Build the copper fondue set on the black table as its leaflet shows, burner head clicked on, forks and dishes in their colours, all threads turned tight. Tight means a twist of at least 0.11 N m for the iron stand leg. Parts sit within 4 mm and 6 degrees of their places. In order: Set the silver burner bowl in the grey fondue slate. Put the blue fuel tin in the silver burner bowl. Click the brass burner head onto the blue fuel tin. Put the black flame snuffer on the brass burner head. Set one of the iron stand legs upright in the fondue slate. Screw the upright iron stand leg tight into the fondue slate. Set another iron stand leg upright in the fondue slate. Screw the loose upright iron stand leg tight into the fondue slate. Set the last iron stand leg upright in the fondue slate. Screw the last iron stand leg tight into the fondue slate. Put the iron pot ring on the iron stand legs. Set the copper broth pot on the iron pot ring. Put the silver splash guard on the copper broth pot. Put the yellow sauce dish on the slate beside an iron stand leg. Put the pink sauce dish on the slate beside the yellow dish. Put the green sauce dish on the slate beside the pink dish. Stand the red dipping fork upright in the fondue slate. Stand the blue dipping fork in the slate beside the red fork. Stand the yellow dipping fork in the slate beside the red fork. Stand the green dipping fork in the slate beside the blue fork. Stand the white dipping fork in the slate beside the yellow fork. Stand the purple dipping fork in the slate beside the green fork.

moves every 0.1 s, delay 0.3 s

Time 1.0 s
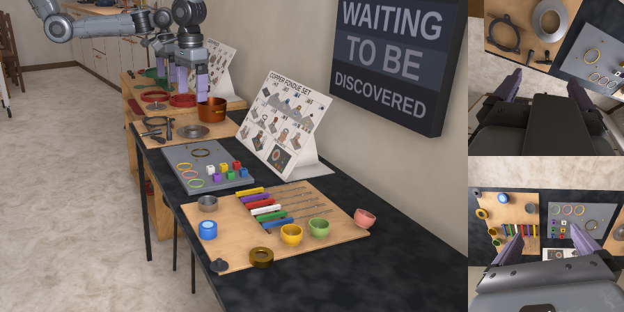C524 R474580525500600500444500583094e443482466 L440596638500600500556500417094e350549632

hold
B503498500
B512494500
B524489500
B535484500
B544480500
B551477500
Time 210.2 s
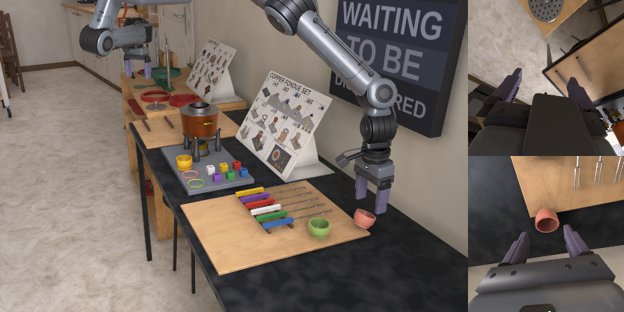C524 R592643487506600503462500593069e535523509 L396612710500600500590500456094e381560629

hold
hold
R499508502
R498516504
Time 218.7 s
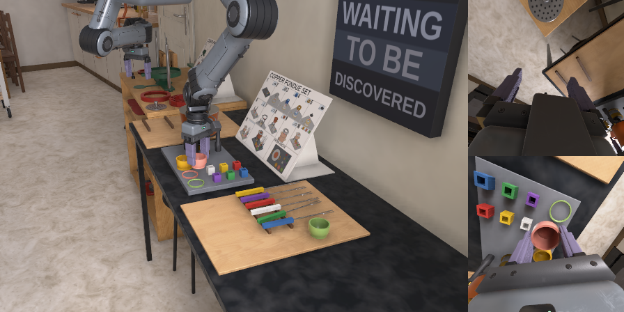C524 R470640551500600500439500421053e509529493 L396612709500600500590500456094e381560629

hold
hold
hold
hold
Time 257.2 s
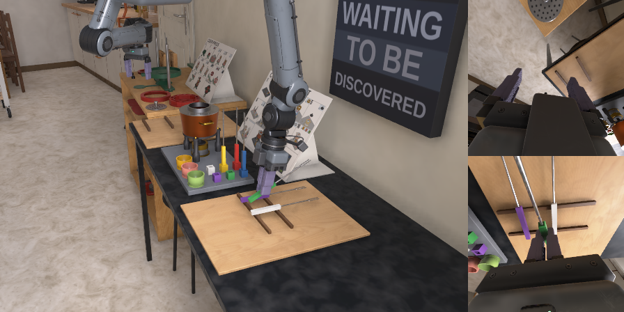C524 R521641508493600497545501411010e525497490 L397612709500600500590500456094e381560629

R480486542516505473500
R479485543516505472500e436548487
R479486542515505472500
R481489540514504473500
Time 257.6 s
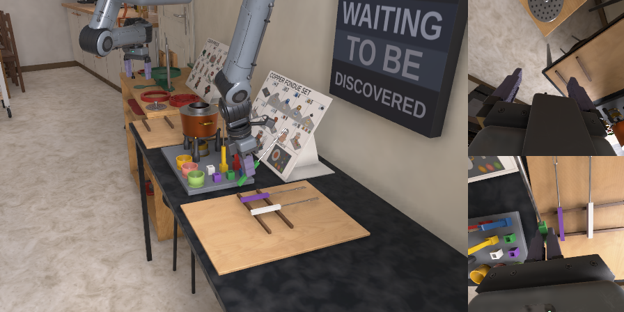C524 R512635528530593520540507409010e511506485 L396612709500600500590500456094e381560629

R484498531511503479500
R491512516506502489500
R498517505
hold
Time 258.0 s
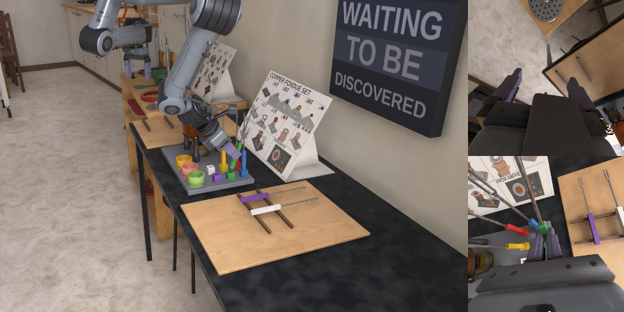C524 R503630545564569535538512408010e483526485 L396612709500600500590500456094e381560629

R500502500
R499501500
hold
hold
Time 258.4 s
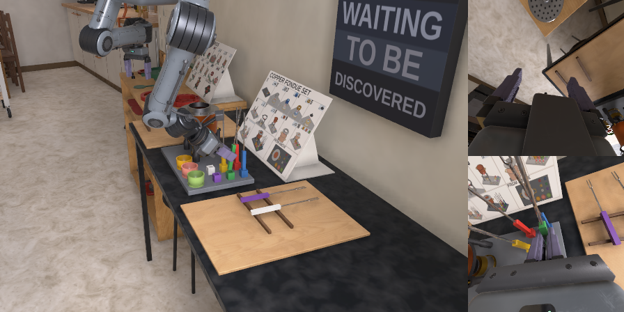C524 R502635548568564536537513408010e479531488 L397612709500600500590500456094e381560629

R501504499
R501507499499500499500
R503505499
R503503498
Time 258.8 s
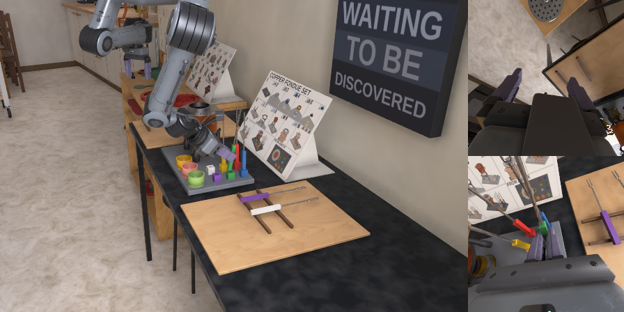C524 R502636547568564536537512408010e479531488 L396612709500600500590500456094e381560629

R501502499498499496500
R497503500496500491500
R496506501495500489500
R496508501495500490500
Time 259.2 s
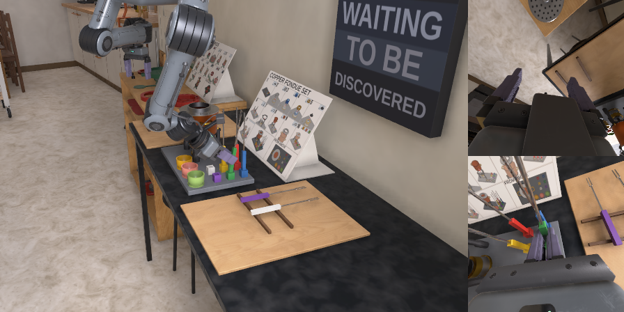C524 R503637547570562536538510408010e477533489 L396612709500600500590500456094e381560629

R497510500
R499510500
R500507500
hold
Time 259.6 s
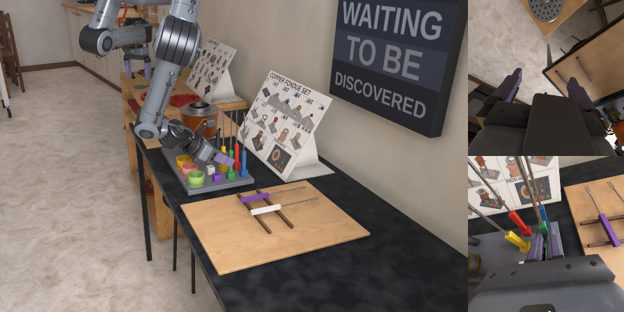C524 R501641548578554532539500408010e468540495 L396612709500600500590500456094e381560629

hold
hold
hold
R500502500500500500512
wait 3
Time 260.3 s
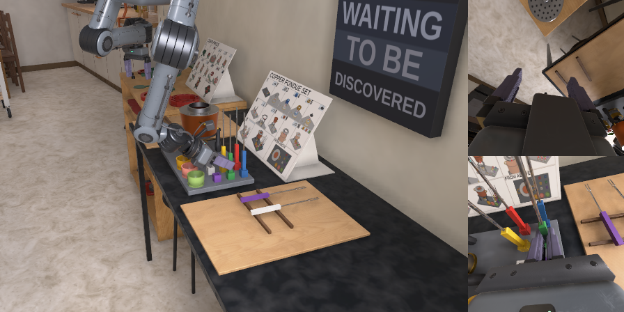C524 R501642548578554532539500408010e468541496 L396612709500600500590500456094e381560629

R494496497499500502500
R484489491498500505500
R489489482495500512500
R506494473491500522500
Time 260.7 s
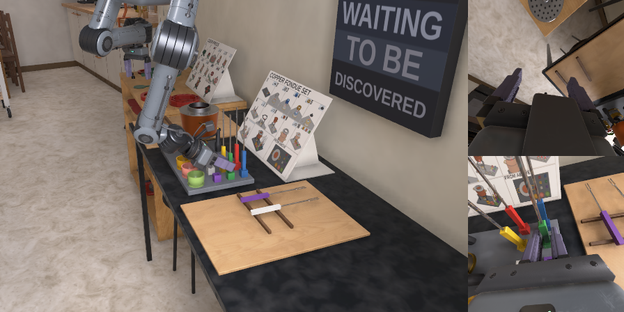C524 R501643548577554532539500408022e468541495 L396612709500600500590500456094e381560629

R521498467488500528500
R526499466488500530500
R523499468488499530500
R521499471489499528500e579449511
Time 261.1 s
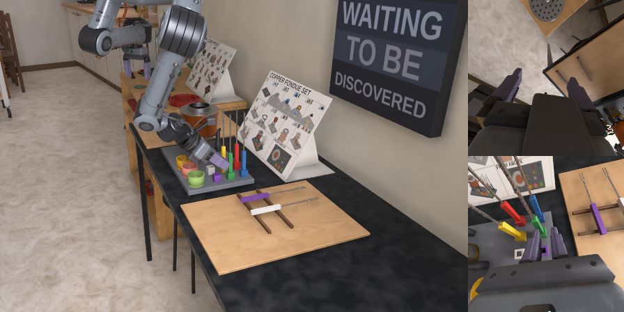C524 R499639539561575526538500408022e486525485 L396612709500600500590500456094e380560629

R521498470489500526500
R521497468488500526500
R520496468488500527500
R521495468488500527500
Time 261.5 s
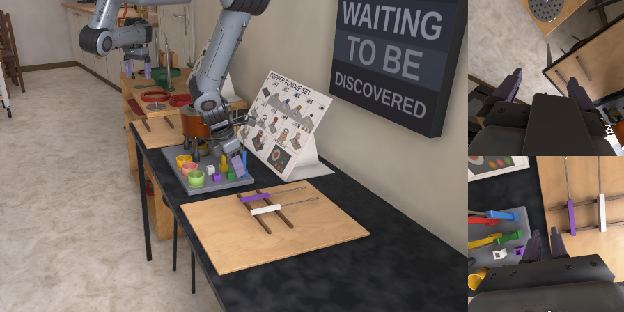C524 R509639525524596511539501408022e518503487 L397612709500600500590500456094e381560629

R521495468488500527500
R521495468488501526500
R521496470488501526500
R518499475490501524500
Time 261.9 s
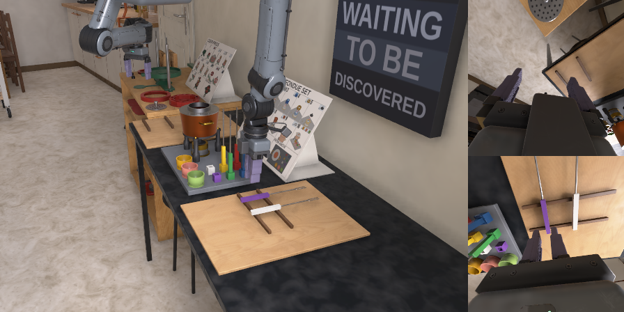C524 R518637511486599494540500408022e526498491 L396612709500600500590500456094e381560629

R509510488494501515500
R502518498498501507500
R499514500
hold
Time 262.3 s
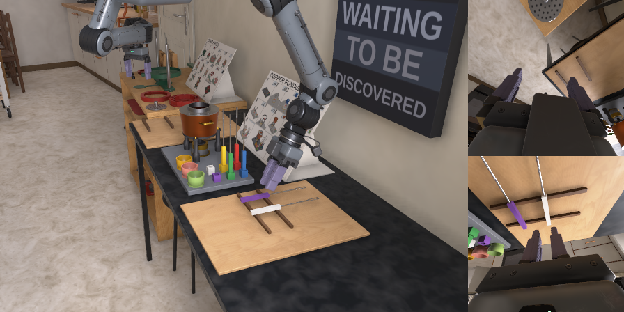C524 R527637499453586480539500408022e523518495 L397612709500600500590500456094e381560629

hold
hold
hold
hold
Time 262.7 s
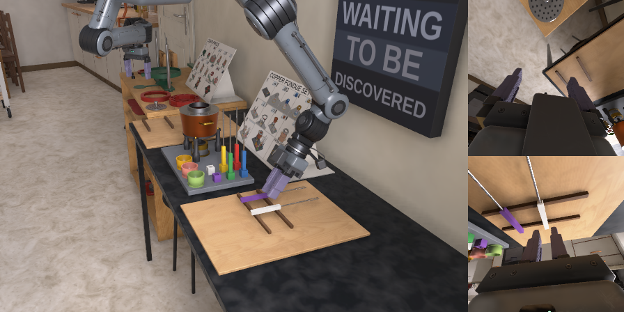C524 R527641499450584480538501408022e523523498 L396612709500600500590500456094e381560629

R500502500
R499510500
R498518501
R498520501
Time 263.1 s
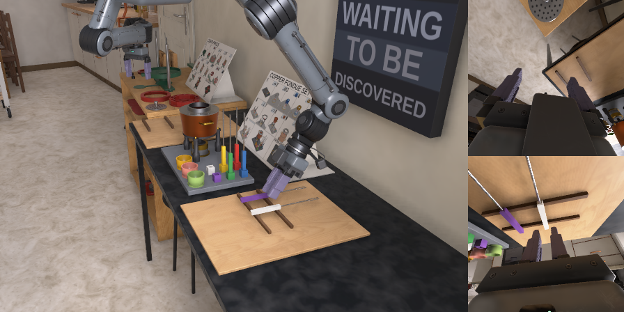C524 R527641499450584479538500408022e523523498 L396612709500600500590500456094e381560629

R498519500
R499517499
R499514499499500500484
R500508500
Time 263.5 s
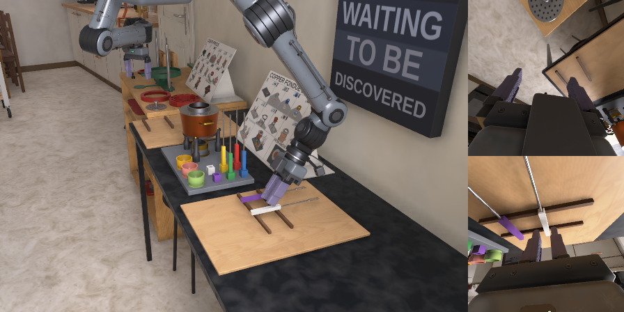C524 R526649499450584480538501408022e522531502 L396612709500600500590500456094e381560629

R500503500
hold
hold
hold
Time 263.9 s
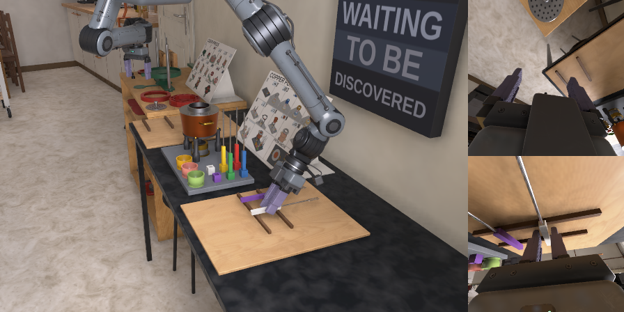C524 R526654499450584479538500408022e522534505 L396612709500600500590500456094e381560629

R500498500501500498500
R502491500503501492500
R504482500506501485500
R502477504509501480500e501432465
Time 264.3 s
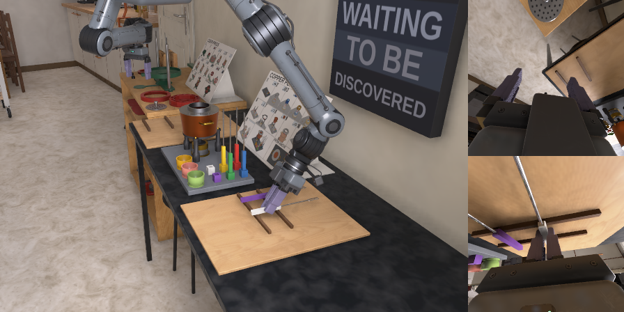C524 R526654499450584479538500408010e521533504 L396612709500600500590500456094e381560629

R497476512511502478500e512426478
R490478519512502478500
R479482530513501478500
R468486540513501477500
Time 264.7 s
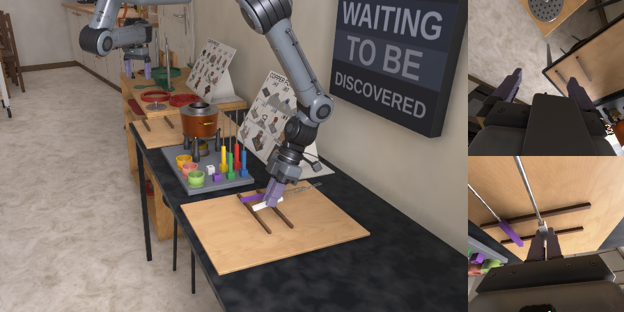C524 R527646499472595488537499407010e522507491 L396613709500600500590500456094e381560629

R463488544513502476500
R462487544513502475500
R461486544513502474500
R459485545514503473500
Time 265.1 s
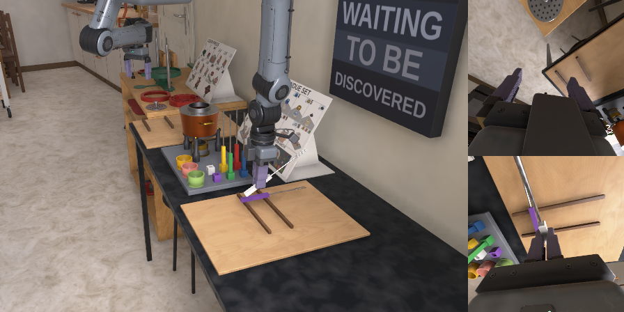C524 R516638514505600506536504407010e524497489 L397612709500600500590500456094e381560629

R458485546513503473500
R459485547512502473500
R463490547511501476500
R469497544509501481500e429538519
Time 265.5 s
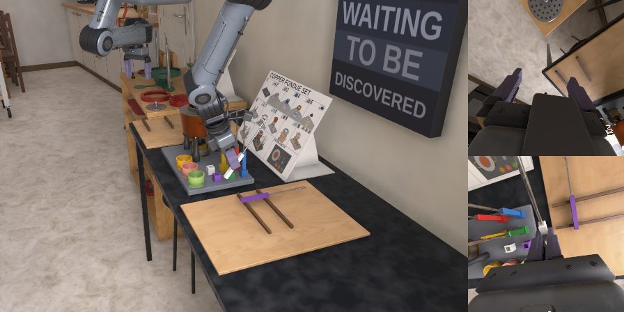C524 R499632534541588525535510407010e497516483 L396612709500600500590500456094e381560629

R483507534506500488500e451529520
R499518519502500495500e479521516
R508518508
R506509502500500500500
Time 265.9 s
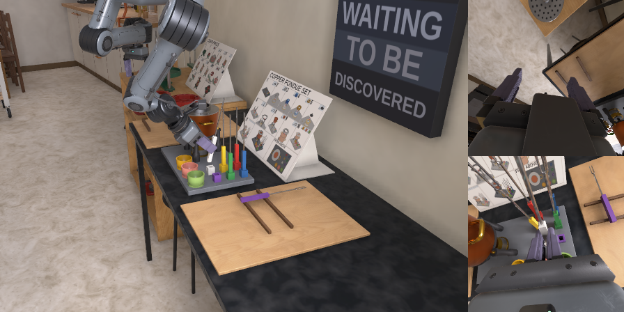C524 R484629553567566535536512408010e467532489 L396612709500600500590500456094e381560629

hold
hold
R500500500
hold
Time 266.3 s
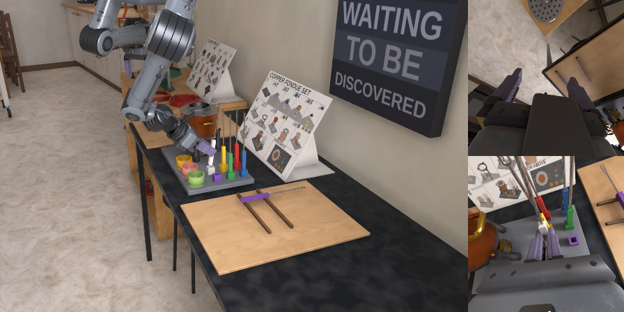C524 R486635556568564536537512408010e466536492 L397612709500600500590500456094e381560629

hold
R500504500
R501507500500499499500
R503506499
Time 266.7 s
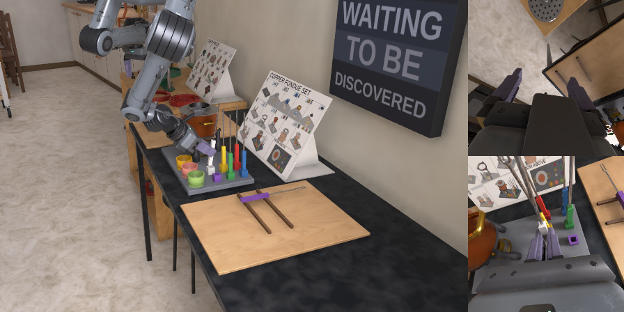C524 R486635556568564535537512408010e466536492 L396612709500600500590500456094e381560629

R504503498500500499500
R500502499498500496500
R498503501496500491500
R497506501495500489500e473513517
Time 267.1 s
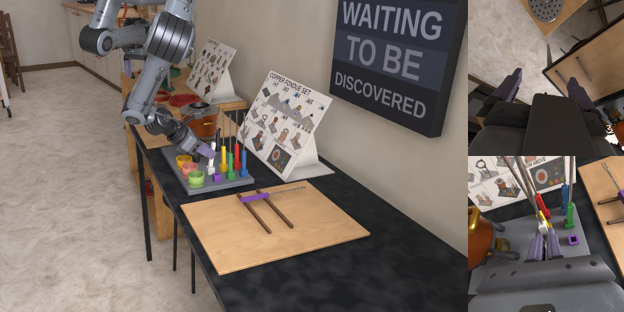C524 R487637556569563536538512408010e466537493 L396612709500600500590500456094e381560629

R496508501496500490500e470511518
R498510501497500494500
R499511500
R500507500
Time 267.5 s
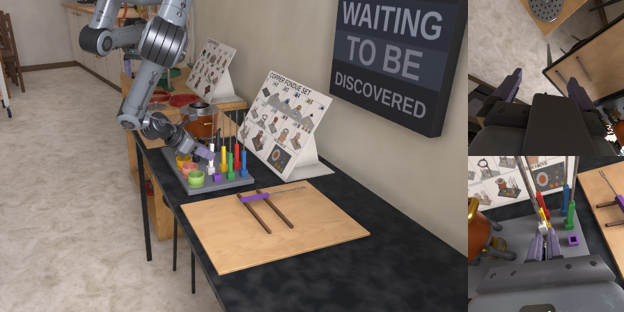C524 R485639557576556534539503408010e456542499 L396612709500600500590500456094e381560629

hold
hold
hold
hold
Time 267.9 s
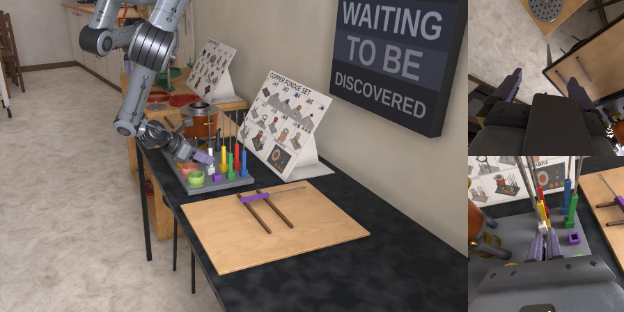C524 R485642557578553533539500408010e454544502 L396612709500600500590500456094e380560629

R500501500500501501512
hold
hold
hold
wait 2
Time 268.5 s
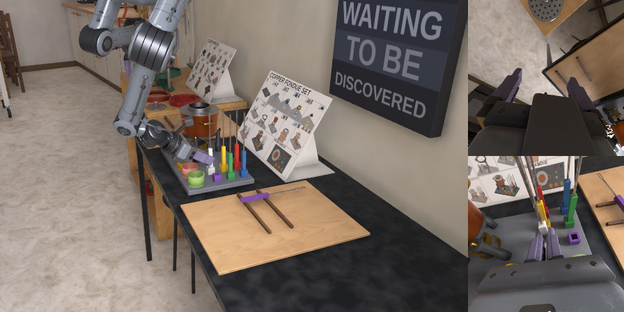C524 R485642557578554532538500408010e454544502 L396612709500600500590500456094e380560629

R492497497499500501500
R480492491499499503500
R483490478496500510500
R502491462491500520500
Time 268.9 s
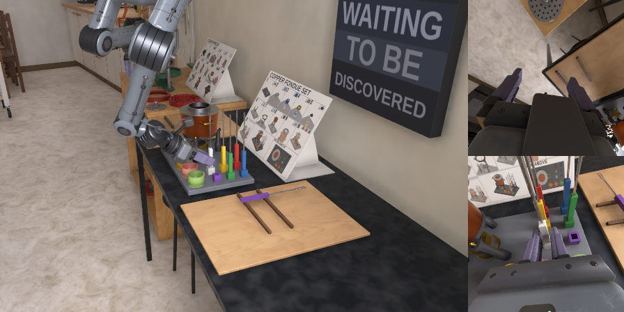C524 R484642556578555532538500408022e454543502 L397612709500600500590500456094e380560629

R520493454489500527500
R527495455488500529500
R527496460489499529500e584449478
R527496465489499528500
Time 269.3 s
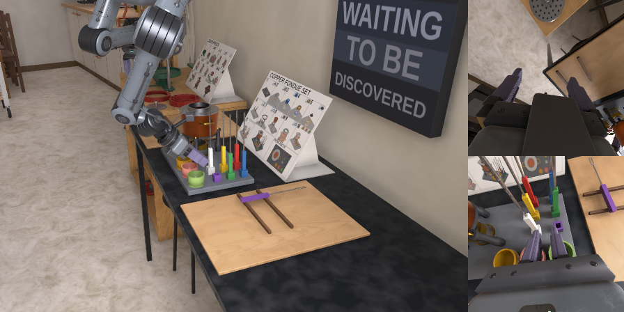C524 R483638542560576525538500408022e469528487 L396612709500600500590500456094e380560629

R528496469489500527500
R527497476490500525500e582458519
R526497481490500523500e562467523
R525497483490500523500
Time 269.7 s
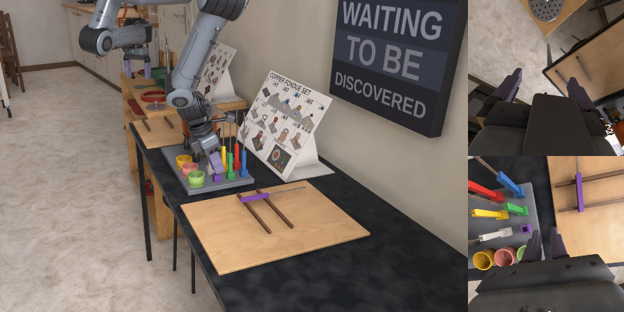C524 R495637526522597510539501408022e506507483 L396613709500600500590500456094e381560629

R525497486490500523500
R526496490490500522500
R526496493490501522500
R526500494490501522500
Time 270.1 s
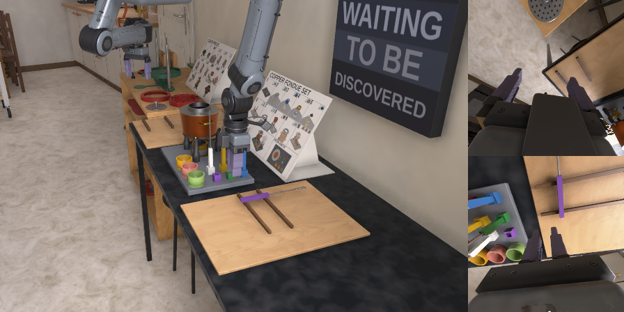C524 R506635519489599496540501408022e525497490 L396612709500600500590500456094e380560629

R526504495490501522500e491561513
R519509499493501519500
R509518504497500511500
R501521503
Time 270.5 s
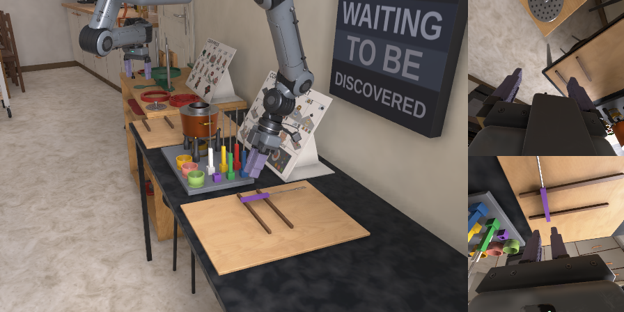C524 R517635515459589482539499408022e522513493 L396612709500600500590500456094e380560629

R498513501499500501500
hold
hold
hold
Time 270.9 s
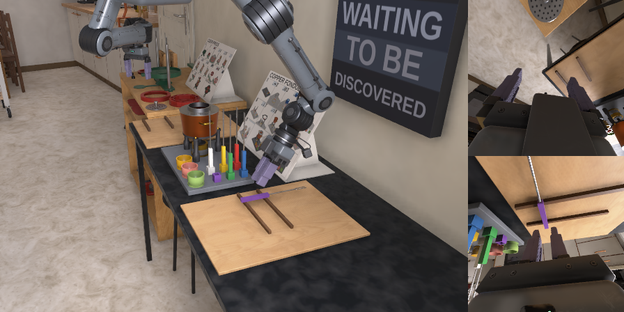C524 R520641515450584479539501408022e521526499 L396612709500600500590500456094e380560629

hold
hold
R499510500500501500500
R498519500
R497520501
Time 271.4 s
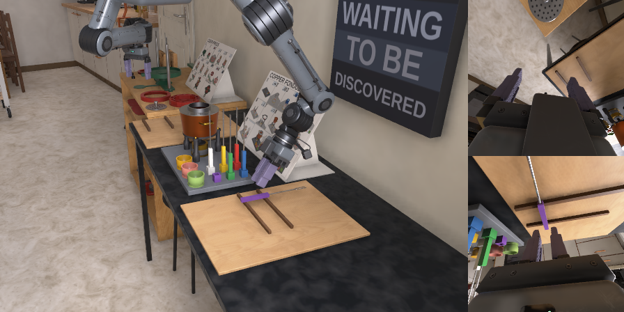C524 R520641516450584479539500408022e521527499 L396612709500600500590500456094e380560629

R499518501
R500516499
R499514499500500500484
R499508500
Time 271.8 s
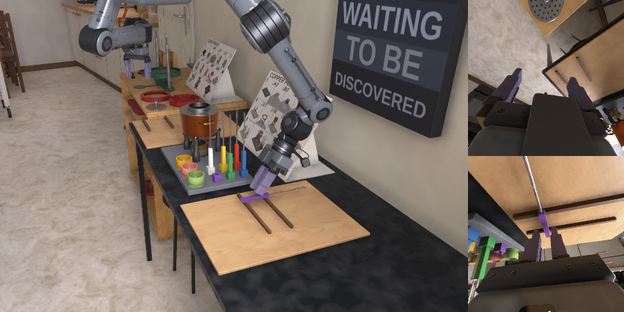C524 R519650516450584479538500408022e520533503 L396612709500600500590500456094e380560629

R500503500
hold
hold
hold
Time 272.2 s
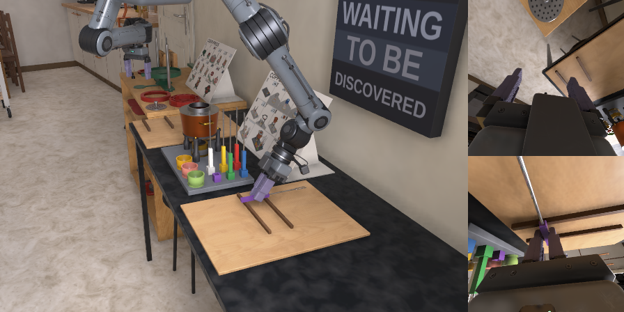C524 R519653515449584479538501408010e520536505 L396612709500600500590500456094e380560629

R500498500500500499500
R501486501502501495500
R500475501504501490500
R494477506507501483500e501444467
R485484515511501478500e505438473
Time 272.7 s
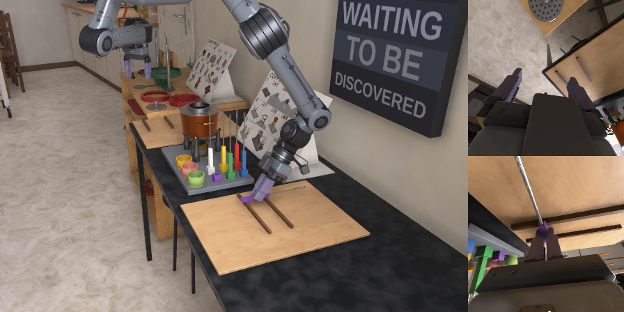C524 R519653516451585480538500408010e519532501 L396612709500600500590500456094e380560629

R480488521513502477500
R480490522514502478500
R482491520513502478500
R482491519512502477500
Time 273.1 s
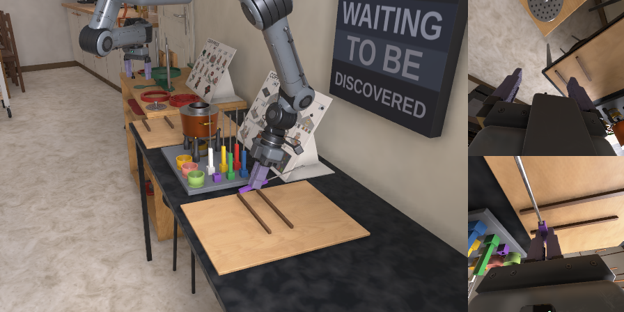C524 R515644520476597491537501407010e521509490 L396612709500600500590500456094e380560629

R482490518512502477500
R482490517512502477500
R481489518512502475500
R479487519513502472500
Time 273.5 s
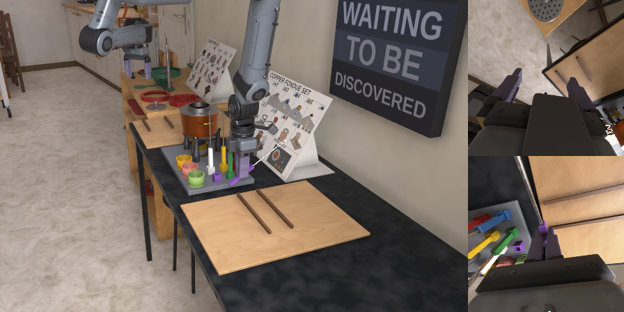C524 R507640529508599510536506407010e518504487 L397612709500600500590500456094e380560629

R477486520513502470500
R476485520514503469500
R480493517511502475500
R487509510506501486500
